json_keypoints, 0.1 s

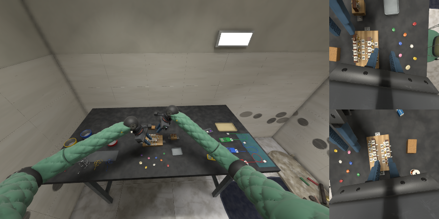R 727 56 123, 0 49 -87, 99 14 8, 24. L 631 113 107, 3 -46 -89, -98 16 -11, 32. Camera 150 4 771, 79 0 -61, 1 -100 0
{"right": {"points": [727.1, -2.0, 227.9, 705.7, 53.1, 121.2, 748.8, 59.3, 124.7]}, "left": {"points": [627.9, 168.4, 213.5, 605.6, 116.9, 104.3, 656.6, 108.5, 110.2]}}

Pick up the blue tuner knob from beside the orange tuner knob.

{"right": {"points": [702.0, -17.2, 271.5, 684.6, 33.2, 161.8, 726.1, 44.6, 169.2]}, "left": {"points": [611.0, 146.3, 217.8, 588.9, 107.8, 103.3, 637.9, 92.2, 110.9]}}
